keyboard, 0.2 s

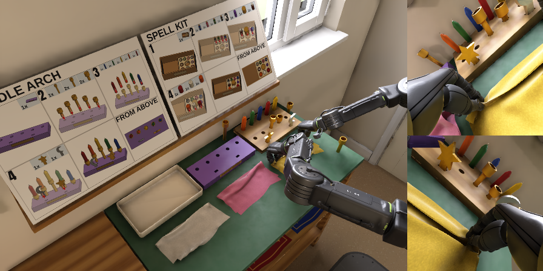R 436 1077 1023, 0 100 0, -65 0 76, 0, tips 11 36 104, 19 41 105, 2 42 106, -10 39 102, -24 39 92. L 302 1076 908, 0 100 0, 65 0 -76, 0, tips 12 -34 105, 18 -42 105, 3 -41 106, -11 -38 102, -23 -40 92. Base. Camera 1091, 0 72 70, 100 0 0

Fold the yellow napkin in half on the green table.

R> d2 r6 s1 L> d1 r7 s2
